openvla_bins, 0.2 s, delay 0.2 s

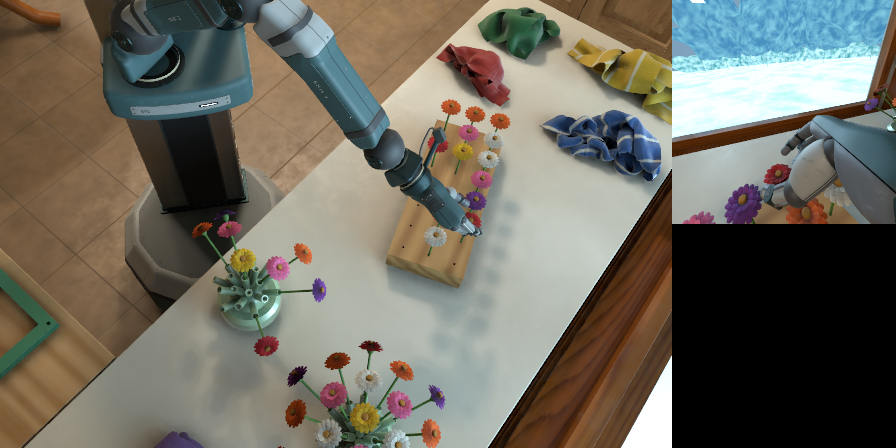R 268 -14 1194, 66 18 73, 30 83 -47, 33, tips 15 14 124, 15 79 125, 6 44 74. Base. Camera 1177, 3 -50 -87

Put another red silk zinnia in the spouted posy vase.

128 129 129 128 128 128 61 128 131 128 128 126 128 128 128 128 128 128 128
